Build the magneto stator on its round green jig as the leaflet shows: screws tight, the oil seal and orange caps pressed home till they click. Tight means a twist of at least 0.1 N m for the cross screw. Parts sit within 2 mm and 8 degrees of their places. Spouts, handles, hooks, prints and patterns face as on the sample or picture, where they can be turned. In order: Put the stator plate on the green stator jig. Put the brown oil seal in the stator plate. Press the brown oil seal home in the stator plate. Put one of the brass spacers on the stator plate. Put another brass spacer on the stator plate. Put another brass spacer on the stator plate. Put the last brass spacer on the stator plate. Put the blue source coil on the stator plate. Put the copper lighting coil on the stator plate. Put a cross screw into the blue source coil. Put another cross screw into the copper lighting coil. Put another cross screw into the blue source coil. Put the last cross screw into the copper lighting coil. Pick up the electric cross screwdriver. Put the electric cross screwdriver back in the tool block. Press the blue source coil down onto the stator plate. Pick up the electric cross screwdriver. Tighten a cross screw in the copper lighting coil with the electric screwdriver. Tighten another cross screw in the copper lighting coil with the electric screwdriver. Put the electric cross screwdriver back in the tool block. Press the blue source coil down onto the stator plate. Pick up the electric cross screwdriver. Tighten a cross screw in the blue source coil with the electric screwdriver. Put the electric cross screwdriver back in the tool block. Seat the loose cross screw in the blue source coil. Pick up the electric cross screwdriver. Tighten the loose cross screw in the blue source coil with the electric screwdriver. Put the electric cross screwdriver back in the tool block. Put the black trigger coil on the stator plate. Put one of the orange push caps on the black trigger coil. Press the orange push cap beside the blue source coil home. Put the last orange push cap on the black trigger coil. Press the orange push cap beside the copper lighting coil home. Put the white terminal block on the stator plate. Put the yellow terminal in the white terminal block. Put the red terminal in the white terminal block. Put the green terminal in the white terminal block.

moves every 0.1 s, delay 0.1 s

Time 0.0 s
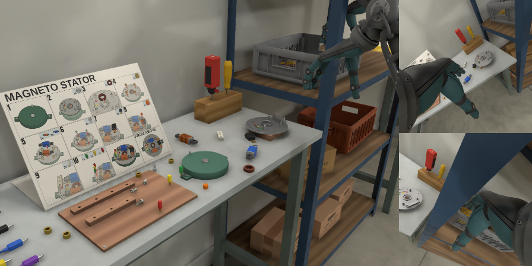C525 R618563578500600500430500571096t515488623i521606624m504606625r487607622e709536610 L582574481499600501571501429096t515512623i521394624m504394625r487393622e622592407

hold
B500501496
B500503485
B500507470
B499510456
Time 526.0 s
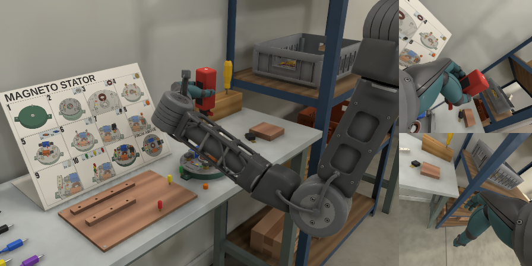C525 R624606507500600500474500597086t515496625i524597625m506598625r490540566e714538517 L500579495573512567568496427035t511477623i521428626m504426627r488424622e553603397

L500503500
L500504500
L500506500
hold
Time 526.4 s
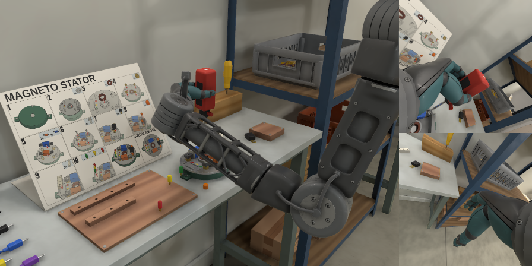C525 R624606507500600500474500597086t515496625i524597625m506598625r490540566e714538517 L500580495573512567568497427035t512477623i521427626m505426627r488424622e553603398

hold
hold
hold
hold
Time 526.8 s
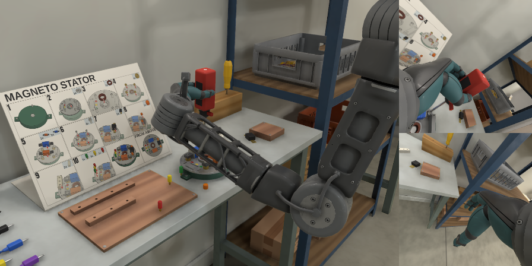C525 R624606507500600500474500597086t515496625i524597625m506598625r490540566e714538517 L500580495573512567568497427035t513477623i522427626m505426627r488425622e553603398

hold
hold
hold
hold
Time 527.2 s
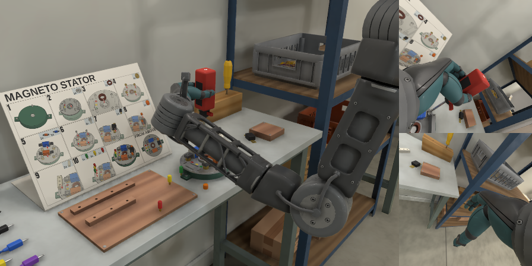C525 R624606507500600500474500597086t515496625i524597625m506598625r490540566e714538517 L500580495573512567568497427035t513477623i522427626m505426627r488425622e553603398

hold
hold
hold
hold
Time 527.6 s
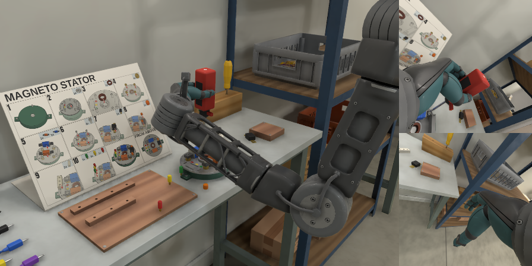C525 R624606507500600500474500597086t515496625i524597625m506598625r490540566e714538517 L500580495573512567568497427035t513477623i522427626m505426627r488425622e553603398

hold
hold
Lt503456479r501507498
hold
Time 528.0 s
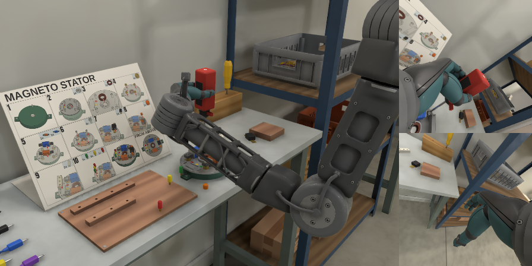C525 R624606507500600500474500597086t515496625i524597625m506598625r490540566e714538517 L500580495573512567568497427035t513477623i522427626m505426627r488425622e553603398

hold
hold
Lr500506499
hold
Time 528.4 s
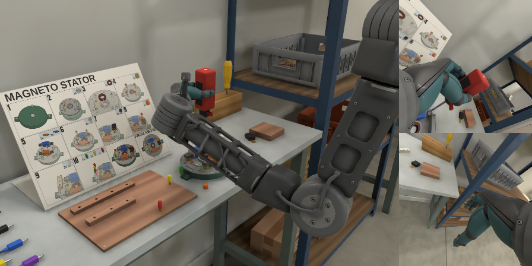C525 R624606507500600500474500597086t515496625i524597625m506598625r490540566e714538517 L500580495573512567568497427035t513477623i522427626m505426627r489425622e553603398

hold
hold
hold
hold
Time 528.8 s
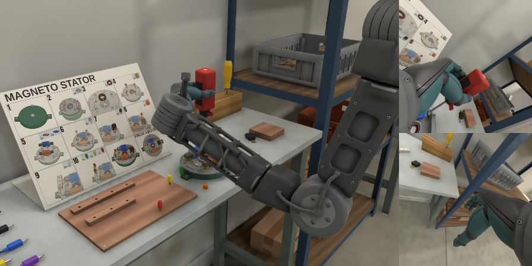C525 R624606507500600500474500597086t515496625i524597625m506598625r490540566e714538517 L500580495573512567568497427035t513477623i522427626m505426627r489425622e553603398

hold
hold
hold
hold
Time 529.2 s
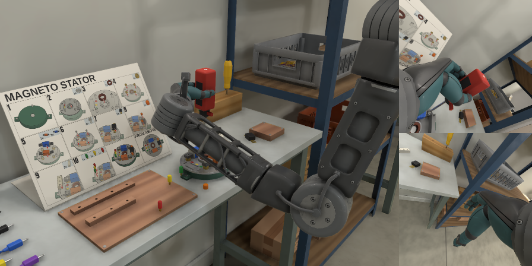C525 R624606507500600500474500597086t515496625i524597625m506598625r490540566e714538517 L500580495573512567568497427035t513477623i522427626m505426627r489425622e553603398

hold
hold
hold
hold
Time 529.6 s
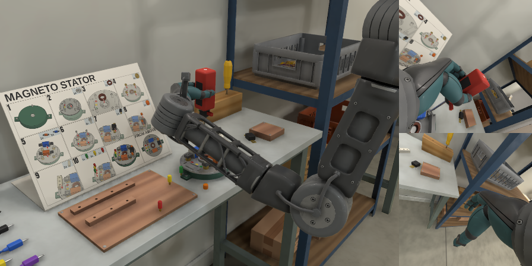C525 R624606507500600500474500597086t515496625i524597625m506598625r490540566e714538517 L500580495573512567568497427035t513477623i522427626m505426627r489425622e553603398

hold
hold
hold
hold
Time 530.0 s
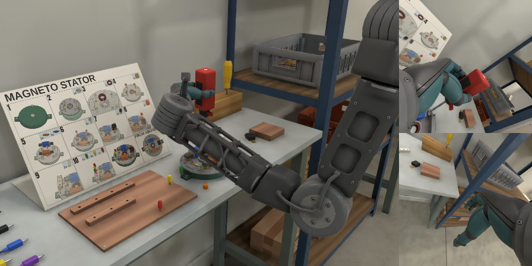C525 R624606507500600500474500597086t515496625i524597625m506598625r490540566e714538517 L500580495573512567568497427035t513477623i522427626m505426627r489425622e553603398

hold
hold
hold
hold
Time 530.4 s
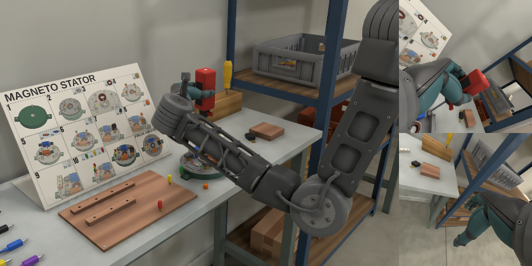C525 R624606507500600500474500597086t515496625i524597625m506598625r490540566e714538517 L500580495573512567568497427035t513477623i522427626m505426627r489425622e553603398

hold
Lt502456480
hold
hold
